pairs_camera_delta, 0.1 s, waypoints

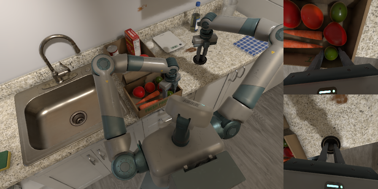R 368 -225 1163, 8 59 81, 99 -13 -1, 22. L 169 10 1143, 8 59 80, 73 -58 35, 62. Base. Camera 1113, -8 -59 -81

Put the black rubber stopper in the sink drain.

R: position x=-1 y=-4 z=-6 rotation rx=+0.1 ry=-0.2 rz=+0.1 grip=-22 | L: position x=+0 y=-1 z=+0 rotation rx=+0.1 ry=-0.1 rz=+0.1 | base forward=+0 left=+0 turn_left=+0.0
